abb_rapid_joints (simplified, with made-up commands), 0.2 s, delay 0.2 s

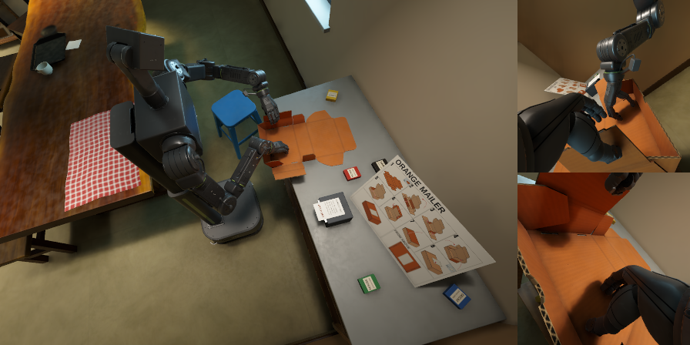R joints 4 13 -39 109 -4 -71 28, 426 -34 15, 0 0 -100, 97 25 0, 49, tips 13 8 105, 18 70 106, 3 70 106, -10 71 102, -23 73 92. L joints 28 45 -42 109 86 -59 -45, 432 98 130, 3 -22 -97, -14 96 -22, 50, tips 13 -8 105, 17 -70 105, 4 -71 105, -10 -71 102, -23 -73 92. Torso joints 831. Base. Camera 305 -661 1119, -1 45 -89, 95 -27 -14
T_ROB_R: MoveAbsJ [4.3,12.6,-38.6,108.6,-4.0,-70.7,28.0], v10, fine, tool0;
T_ROB_R: g_MoveTo 49.3;
T_ROB_R: Set_thumb [12.6,8.4,104.8];
T_ROB_R: Set_index [17.7,70.1,105.9];
T_ROB_R: Set_middle [3.2,70.4,105.5];
T_ROB_R: Set_ring [-10.4,70.8,102.2];
T_ROB_R: Set_little [-22.6,72.8,92.1];
T_ROB_L: MoveAbsJ [28.2,45.5,-42.4,109.2,85.5,-59.2,-45.4], v10, fine, tool0;
T_ROB_L: g_MoveTo 49.6;
T_ROB_L: Set_thumb [13.0,-8.3,104.9];
T_ROB_L: Set_index [17.2,-70.1,105.4];
T_ROB_L: Set_middle [3.7,-71.1,105.0];
T_ROB_L: Set_ring [-10.4,-71.2,102.2];
T_ROB_L: Set_little [-22.6,-72.8,92.1];
Set_torso [830.9];
Set_base [0.0,0.0,0.0];

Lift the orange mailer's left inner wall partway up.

T_ROB_R: MoveAbsJ [4.6,12.4,-38.6,107.0,-3.1,-70.9,27.7], v40, fine, tool0;
T_ROB_R: g_MoveTo 53.2;
T_ROB_R: Set_thumb [12.6,8.5,104.9];
T_ROB_R: Set_index [16.6,70.1,104.9];
T_ROB_R: Set_middle [3.5,78.0,107.9];
T_ROB_R: Set_ring [-10.5,71.4,102.2];
T_ROB_R: Set_little [-23.1,73.4,91.7];
T_ROB_L: MoveAbsJ [27.9,48.3,-40.3,107.4,89.0,-60.1,-48.5], v100, fine, tool0;
T_ROB_L: g_MoveTo 47.8;
T_ROB_L: Set_thumb [13.6,-9.9,104.0];
T_ROB_L: Set_ring [-10.4,-71.9,102.2];
T_ROB_L: Set_little [-22.5,-72.8,92.2];
Set_base [0.2,0.0,0.0];
